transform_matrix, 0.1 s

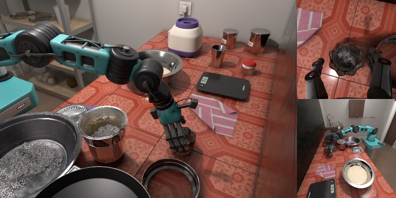R 763 228 70, 42 14 -89, 30 -95 0, 105, tips 0 -61 121, 19 59 123, 0 59 123, -19 59 123. Camera 913 -242 571, -39 70 -60, 88 48 -2
matrix: 0.854 0.300 0.425 0.763 0.267 -0.954 0.137 0.228 0.446 -0.003 -0.895 0.070; gripper: 0.105; thumb: 0.000 -0.061 0.121; index: 0.019 0.059 0.123; middle: 0.000 0.059 0.123; ring: -0.019 0.059 0.123

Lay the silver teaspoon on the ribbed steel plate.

matrix: 0.855 0.300 0.424 0.754 0.268 -0.954 0.137 0.226 0.445 -0.003 -0.895 0.107; index: 0.019 0.058 0.123
